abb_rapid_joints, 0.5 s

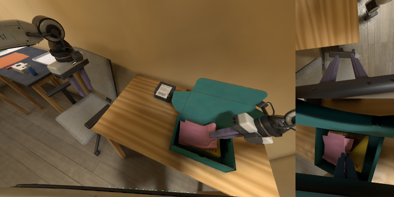R joints 73 90 -95 122 -80 50 -138, 353 -288 99, 16 46 -87, -29 -82 -49, 3. L joints 111 52 -112 90 -77 85 -74, 498 320 215, 0 0 -100, -95 32 0, 38. Torso joints 388. Base. Head 3 49. Camera 148 4 574, 66 3 -75, 5 -100 0
T_ROB_R: MoveAbsJ [73.2,90.0,-95.5,122.5,-79.8,49.6,-137.9], vmax, fine, tool0;
T_ROB_R: g_MoveTo 3.2;
T_ROB_L: MoveAbsJ [110.8,52.4,-112.3,90.4,-77.4,84.7,-73.8], vmax, fine, tool0;
T_ROB_L: g_MoveTo 38.4;
Set_torso [387.9];
Set_base [0.0,0.0,0.0];
Set_head [2.9,48.7];

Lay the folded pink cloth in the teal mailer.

T_ROB_R: MoveAbsJ [69.1,93.9,-99.2,116.1,-67.2,43.3,-158.0], vmax, fine, tool0;
T_ROB_R: g_MoveTo 25.2;
